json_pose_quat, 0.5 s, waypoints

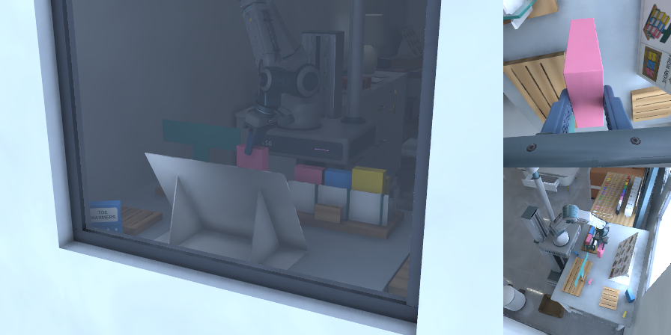R 437 20 1011, -4 -34 -94, 99 -12 0, 34. Base. Camera 2051 885 1507, -84 -45 -29, -47 88 -1
{"arm": {"position": [0.437, 0.020, 1.011], "rotation": [0.115, 0.736, 0.654, -0.127], "gripper": 0.034}, "base": [0.000, 0.000, 0.000]}

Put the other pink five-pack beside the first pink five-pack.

{"arm": {"position": [0.327, 0.135, 1.061], "rotation": [0.125, 0.697, 0.696, -0.121], "gripper": 0.029}}
